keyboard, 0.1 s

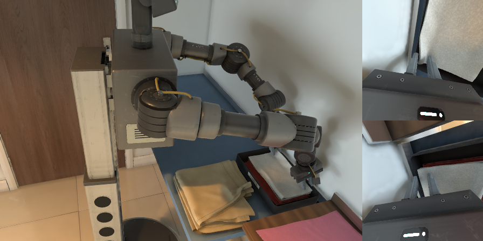R 550 861 862, 34 93 12, -89 36 -29, 24. L 479 860 1067, 34 93 11, -89 36 -30, 24. Base. Camera 924, 3 56 83, 100 -5 0

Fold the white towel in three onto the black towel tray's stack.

R> a1 r4 L> a1 r3
